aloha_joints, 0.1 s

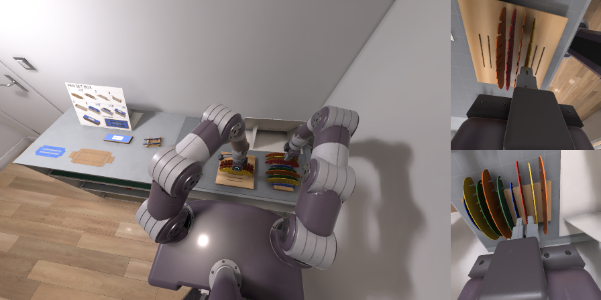R joints 12 56 8 87 0 29 -102, 501 -283 113, -1 0 -100, 100 0 -1, 10. L joints -30 36 35 89 0 20 -60, 389 -1 110, 0 0 -100, -100 1 0, 1. Torso joints 890. Base. Camera 13 9 873, 54 8 -84, 15 -99 0
[-0.524, 0.637, 0.612, 1.555, -0.007, 0.341, -1.053, 0.01, 0.209, 0.986, 0.134, 1.520, 0.002, 0.512, -1.782, 0.11, 0.890, 0.000, 0.000, 0.000]

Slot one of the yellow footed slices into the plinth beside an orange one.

[-0.524, 0.645, 0.614, 1.550, -0.007, 0.337, -1.053, 0.00, 0.209, 0.986, 0.134, 1.519, 0.002, 0.512, -1.782, 0.11, 0.890, 0.000, 0.000, 0.000]
